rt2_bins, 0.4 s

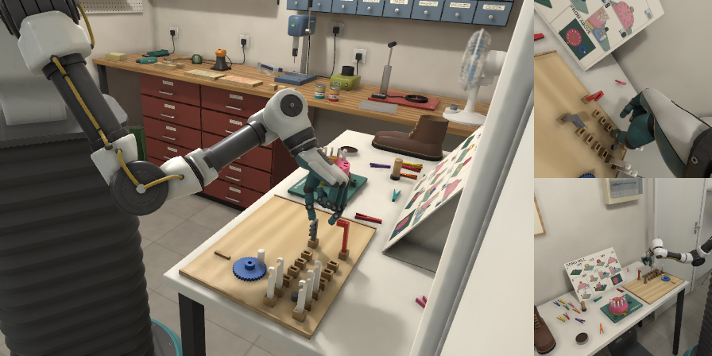R 429 -469 137, -20 -16 -97, 64 -77 0, 13, tips 14 27 124, 15 67 125, 7 44 74, -10 41 66, -21 39 60. Base. Camera -8 -953 535, 47 76 -45, 86 -51 5

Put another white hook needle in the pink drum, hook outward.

0 91 82 118 128 127 100 221 128 128 128 128 128 128 128 128 128 128 128 128 128 128 128 128 128 128
